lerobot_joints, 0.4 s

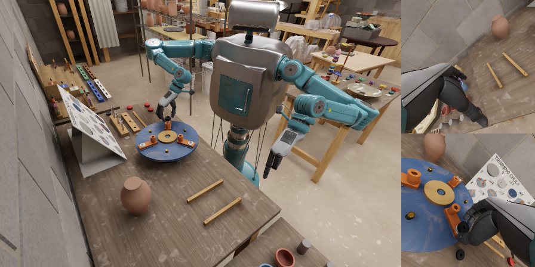R joints 99 50 -106 135 44 -88 105, 437 -197 126, -1 0 -100, 97 -26 -1, 37, tips 16 21 125, 24 73 126, 6 72 126. L joints 36 75 -15 120 64 -77 34, 474 387 212, 0 -1 -100, -100 -1 0, 72, tips 15 12 123, 16 -106 124, 6 -44 74. Torso joints 288. Base. Camera 1003 504 706, -61 -51 -61, -66 75 3
{"right_j1.pos": 99.0, "right_j2.pos": 49.7, "right_j3.pos": -106.3, "right_j4.pos": 134.7, "right_j5.pos": 43.5, "right_j6.pos": -87.6, "right_j7.pos": 105.5, "right_grip.pos": 38, "right_thumb_x.pos": 15.9, "right_thumb_y.pos": 20.5, "right_thumb_z.pos": 124.7, "right_index_x.pos": 23.9, "right_index_y.pos": 72.7, "right_index_z.pos": 125.6, "right_middle_x.pos": 6.0, "right_middle_y.pos": 71.9, "right_middle_z.pos": 125.9, "left_j1.pos": 35.9, "left_j2.pos": 75.0, "left_j3.pos": -15.3, "left_j4.pos": 119.8, "left_j5.pos": 64.4, "left_j6.pos": -77.2, "left_j7.pos": 34.2, "left_grip.pos": 75, "left_thumb_x.pos": 15.3, "left_thumb_y.pos": 12.0, "left_thumb_z.pos": 123.0, "left_index_x.pos": 15.8, "left_index_y.pos": -105.8, "left_index_z.pos": 123.7, "left_middle_x.pos": 5.7, "left_middle_y.pos": -43.9, "left_middle_z.pos": 74.0, "t1.pos": 288.0, "forward.pos": 0.0, "left.pos": 0.0, "turn_left.pos": 0.0}

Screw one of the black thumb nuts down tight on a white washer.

{"right_j1.pos": 104.8, "right_j2.pos": 64.3, "right_j3.pos": -112.0, "right_j4.pos": 131.2, "right_j5.pos": 53.2, "right_j6.pos": -48.8, "right_j7.pos": 50.4, "right_grip.pos": 37, "right_thumb_x.pos": 15.5, "right_thumb_y.pos": 21.2, "right_thumb_z.pos": 124.7, "right_index_x.pos": 24.0, "right_index_y.pos": 72.3, "right_index_z.pos": 125.2, "right_middle_x.pos": 6.0, "right_middle_y.pos": 71.7, "right_middle_z.pos": 125.0, "left_j1.pos": 36.2, "left_j2.pos": 75.0, "left_j3.pos": -15.2, "left_j4.pos": 119.9, "left_j5.pos": 64.5, "left_j6.pos": -77.5, "left_j7.pos": 34.2, "left_grip.pos": 75, "left_thumb_x.pos": 15.6, "left_thumb_y.pos": 11.5, "left_thumb_z.pos": 123.5, "left_index_x.pos": 15.8, "left_index_y.pos": -105.0, "left_index_z.pos": 124.0, "left_middle_x.pos": 6.0, "left_middle_y.pos": -43.8, "left_middle_z.pos": 74.5, "t1.pos": 286.6, "forward.pos": 0.1, "left.pos": 0.0, "turn_left.pos": 0.0}
